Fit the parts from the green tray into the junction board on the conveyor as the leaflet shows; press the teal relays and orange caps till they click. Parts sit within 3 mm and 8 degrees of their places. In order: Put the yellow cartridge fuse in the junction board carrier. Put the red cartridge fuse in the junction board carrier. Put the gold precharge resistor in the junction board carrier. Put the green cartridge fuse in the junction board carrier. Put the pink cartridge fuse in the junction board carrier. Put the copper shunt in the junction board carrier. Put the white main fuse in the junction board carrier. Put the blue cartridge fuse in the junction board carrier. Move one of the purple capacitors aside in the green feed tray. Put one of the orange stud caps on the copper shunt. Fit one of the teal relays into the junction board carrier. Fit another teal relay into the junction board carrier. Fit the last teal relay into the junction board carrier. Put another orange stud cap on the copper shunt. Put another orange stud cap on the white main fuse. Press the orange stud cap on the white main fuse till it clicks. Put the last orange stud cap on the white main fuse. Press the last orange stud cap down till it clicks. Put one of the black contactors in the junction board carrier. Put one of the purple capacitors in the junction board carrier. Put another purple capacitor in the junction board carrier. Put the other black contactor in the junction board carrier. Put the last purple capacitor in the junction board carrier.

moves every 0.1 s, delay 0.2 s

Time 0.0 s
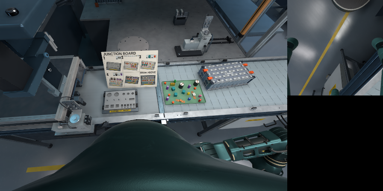C560 R621667248500600500493500600148t500416653i573542653m427542653e556626254

hold
R501501505502500497500
R502503512505500493500
R502504520508501490500
R501504527511502487500
R498504533515505484500
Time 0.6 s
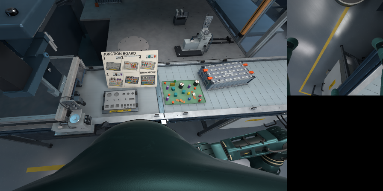C560 R622668253509599507493494600148t500416653i573542653m427542653e553629254

R493503539519509484500
R487502544523513485500
R481502547527518487500
R475502548529521491500
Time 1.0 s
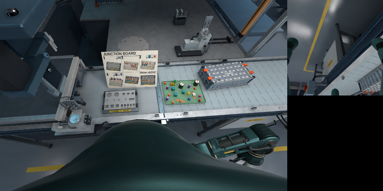C560 R620669270534589529502468595148t500416653i573542653m427542653e541637255

R470501547530523495500
R466501545530525500500
R462502542529526505500
R459502539527525509500
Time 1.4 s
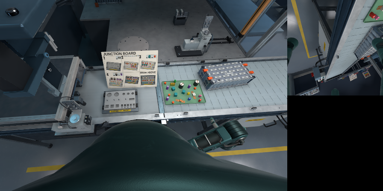C560 R608669291556568548526431568148t500416653i573542653m427542653e525644253

R457501537526525513500
R455500536525525518500
R453500534522523522500
R450500531519521525500
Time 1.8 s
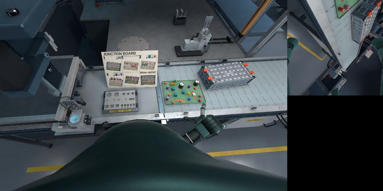C560 R590669308564560548558421521148t500416653i573542653m427542653e512647251

R448500528517520528500
R448498526514518531500
R447497524511515533500
R448495521508511533500
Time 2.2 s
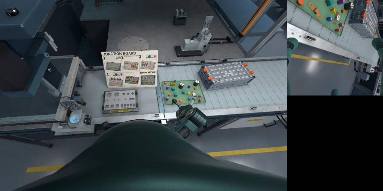C560 R567669320552572546585450482148t500416653i573542653m427542653e508648251

R449493517506507532500
R454490513504504530500
R459489510502502527500
R464488507501499523500
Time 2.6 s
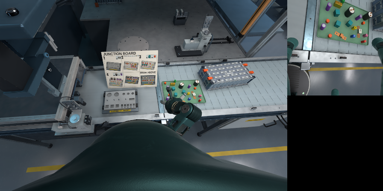C560 R544666328521585548594495467148t500416653i573542653m427542653e508647252

R469488505501498520500
R479492503500498514500
R491497501
hold
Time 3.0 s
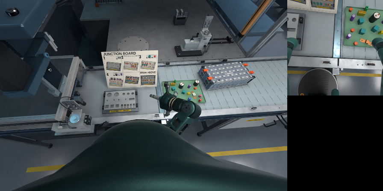C560 R530661330496587549592523468148t500416653i573542653m427542653e510647254

hold
hold
B500500497
B500500488
R500500500500500501500 B500500474
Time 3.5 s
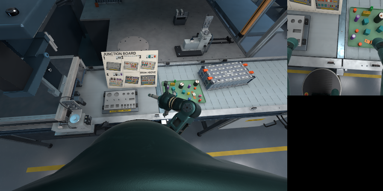C560 R530661330494587549592524468148t500416653i573542653m427542653e510647254

R501500500 B500500462
B500500451
B500500442
R501500500 B500500434
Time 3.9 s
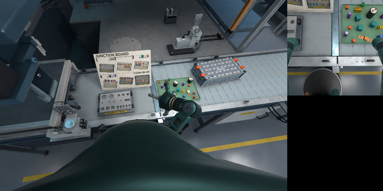C560 R530661330494587549592524468148t500416653i573542653m427542653e509647254

B500500428
B500500424
B500500423
B500500423
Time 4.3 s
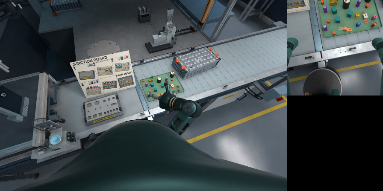C560 R530661330494587549592524468148t500416653i573542653m427542653e510647254

B500500426
B500500431
B500500438
B500500445
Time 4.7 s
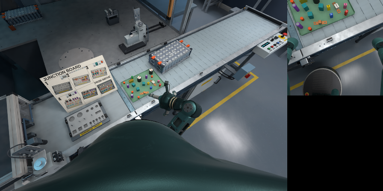C560 R530661330494587549592525468148t500416653i573542653m427542653e510647254

B500500455
B500500467
B500500480
R499500500 B501500492
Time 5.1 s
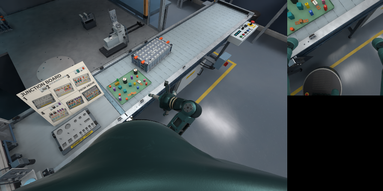C560 R530661330494587549592525468148t500416653i573542653m427542653e510647254

B507500497
B517500495
B530500489
B541499484
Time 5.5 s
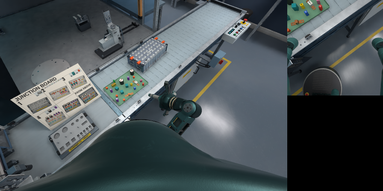C560 R530661331494587549592525468148t500416653i573542653m427542653e510647255

R500502506 B551499481
B558499480
B562499478
B564499476
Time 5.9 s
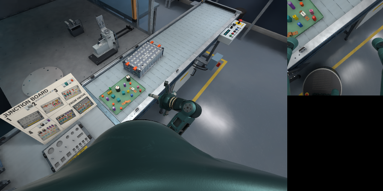C560 R530661330494587549592524468148t500416653i573542653m427542653e510647254

B563498476
B559499477
B552499481
B544499484
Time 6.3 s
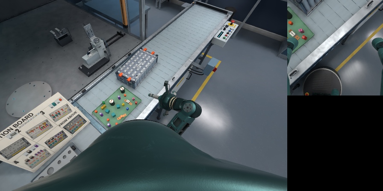C561 R530661330494587549592524468148t500416653i573542653m427542653e510647250

B535499487
B523500493
hold
B501500504
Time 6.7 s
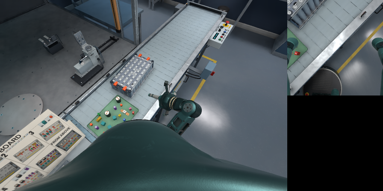C561 R530662329494587548592524468148t500416653i573542653m427542653e510647252

B499500514
B500500527
R499500501 B500500539
R498501503 B500500549
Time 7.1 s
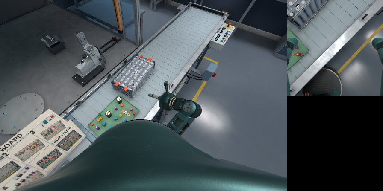C560 R530661331494587549592525468148t500416653i573542653m427542653e510647255

B500500557
B500500564
R499499498 B500500570
B500500574
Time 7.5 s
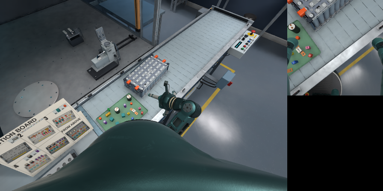C560 R530661330494587549592524468148t500416653i573542653m427542653e511647253

B501500577
B501500579
B500500577
B500500575
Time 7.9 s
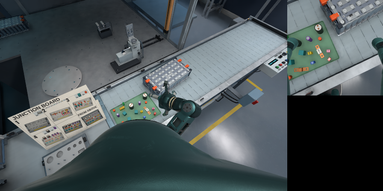C560 R529661330494587549592524468148t500416653i573542653m427542653e510647254

B500500571
B500500564
B500500556
B501500547
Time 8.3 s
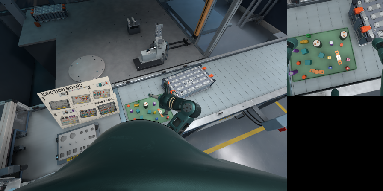C560 R530661330494587549592524468148t500416653i573542653m427542653e510647254

B500500537
B500500526
R501500500 B500500514
hold
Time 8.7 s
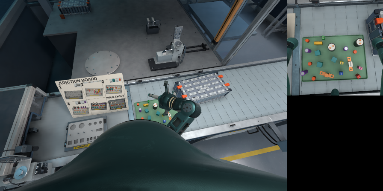C560 R529661330494587549592524468148t500416653i573542653m427542653e510647254

hold
R501500500
hold
hold
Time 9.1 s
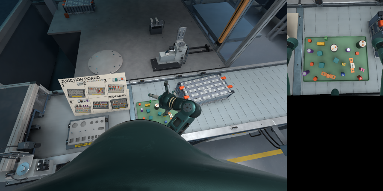C560 R530661330494587549592524468148t500416653i573542653m427542653e510647254

hold
R500502500
R500508500e500508500
R500515500e500516500
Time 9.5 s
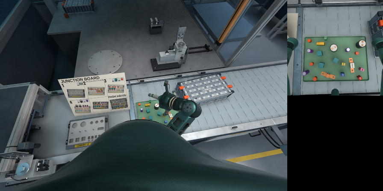C560 R530662330494587549592524468148t500416653i573542653m427542653e510647254

R500518500e500520501
R500514500e500516501
R500507500
hold
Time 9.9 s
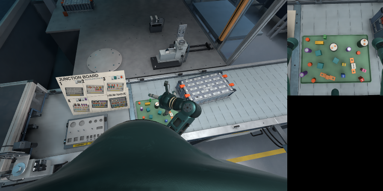C560 R530661330494587549592524468148t500416653i573542653m427542653e510647254

R499500500
hold
hold
R501503500497502500500t500502500i498499500m502499500
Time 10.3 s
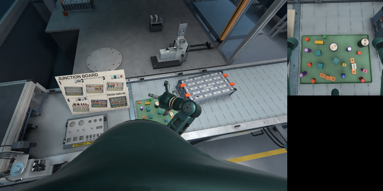C560 R530661330494587549592524468148t500416653i573542653m427542653e510647254

R502506500495503501500t500508500i493496500m507496500
R503506500494504501500t500512500i490494500m510494500
R503506499493504500500t500511500i490494500m510494500
R503507499493505500500t500508500i491495500m509495500
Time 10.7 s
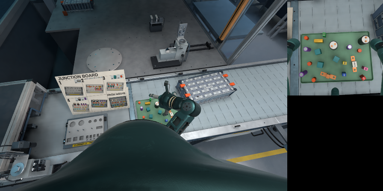C560 R530663330495590544590523463136t500424653i566538653m434538653e510647255

R503509499493506501500t500505500i491495500m509495500
R504509499492506501500t500505500i491495500m509495500
R505510499492506501500t500506500i491495500m509495500
R504510499492507501500t500507500i490494500m510494500
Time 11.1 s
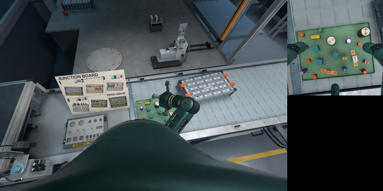C560 R532668329497595532586519452110t500434653i553531653m447531653e511646257

R504509499492507500500t500508500i490494500m510494500
R504510499492507500500t500508500i490494500m510494500
R505511499493508501500t500508500i490494500m510494500
R505512499494509501500t500508500i490494500m510494500
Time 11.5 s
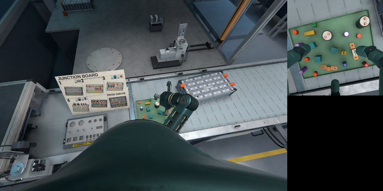C560 R534672328499598521580513441085t500443653i542524653m458524653e512646259

R505512499494509500500t500508500i489494500m511494500
R505511499494508500500t500510500i489494500m511494500
R505510499494508501500t500512500i489494500m511494500
R504510499496507501500t500512500i489493500m511494500
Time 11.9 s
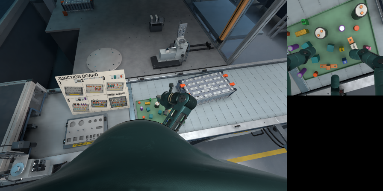C560 R536677328500599513573509432062t500453653i531518653m469518653e512646260

R504509500497506500500t500513500i490494500m510494500
R504508500497506500500t500513499i494497499m506497499
R503508499498506500500t500513499i496498499m504498499
R503508499498506500500t500503499i495497498m505497498
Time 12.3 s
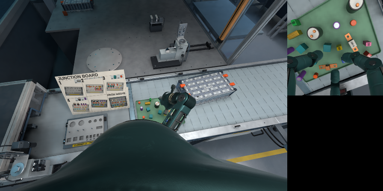C560 R538681327500600506564505424032t500471652i519511653m481511653e512646260

R503508499498506500500t500509496i484491493m516491493
R504507500498505500500t500503500i500500501m501500500
R503507500498504500500t500502501i504502502
R502506500499503500500t500500502
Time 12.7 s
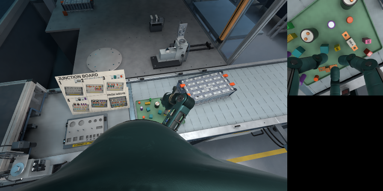C560 R540685327500600503558503419016t500479651i512507650m489507650e512646260

R501505500499503500500i499500499m501500500
R501505499499503500500t500510496i486492492m514492493
R501505500t500501501i501501501m499501501
R502505500500502500500t500500501i505503502
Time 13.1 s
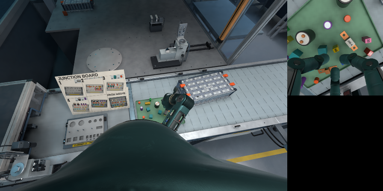C560 R540687327500600502555501416015t500481651i512507650m488507650e512646260

R502504500499502500500
R501504499499502500500
R501504500500502500500
R501503500
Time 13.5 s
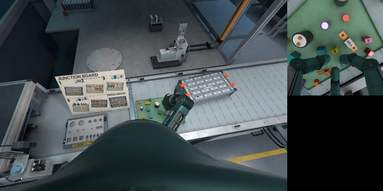C560 R541689327500600501552501415022t500481652i517510652m484510652e512646260

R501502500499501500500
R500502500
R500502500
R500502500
